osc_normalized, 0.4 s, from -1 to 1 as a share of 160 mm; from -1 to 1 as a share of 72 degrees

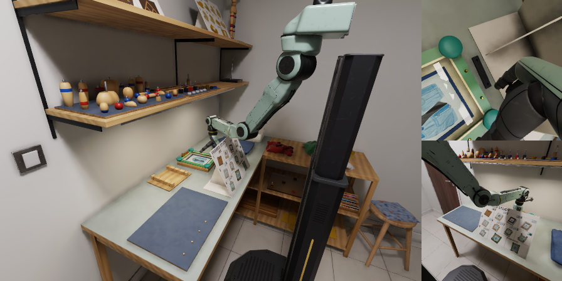R 570 -266 105, 41 33 -85, -81 -29 -50, 81, tips 19 -12 148, 19 123 149, 8 52 89, -13 49 80. Base. Camera 34 889 741, 39 -84 -38, -90 -42 3

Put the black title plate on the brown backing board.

[0.000, 0.006, -0.030, -0.004, 0.003, 0.004, -0.39, 0.000, 0.000, 0.000, 0.000, 0.000, 0.000, 0.000, 0.000, 0.000, 0.000, 0.000, 0.000, 0.000, 0.000, 0.000]
